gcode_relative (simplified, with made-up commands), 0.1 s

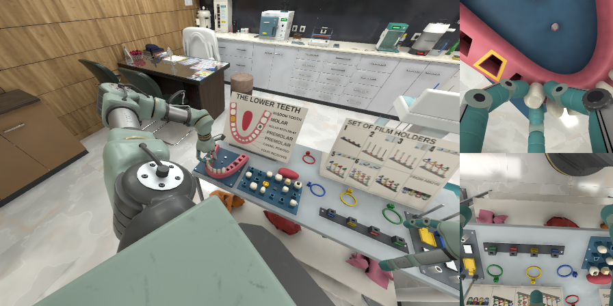R 436 -120 256, 0 0 -100, 0 100 0, 142, tips 0 -82 147, 71 41 147, -71 41 147. L 286 565 48, -1 0 -100, 37 -93 0, 19, tips 0 17 146, 15 -9 146, -16 -9 147. Base. Head 54 46. Camera 72 68 646, 40 56 -72, 81 -58 0

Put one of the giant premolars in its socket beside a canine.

T2 G91 G1 X0.1 Y0.0 Z3.3 A0.0 B0.0 C0.0 S22.8
T2 M100 (thumb) 0.0 1.6 0.2
T2 M100 (index) 1.4 -0.4 0.2
T2 M100 (middle) -1.6 -0.3 0.3
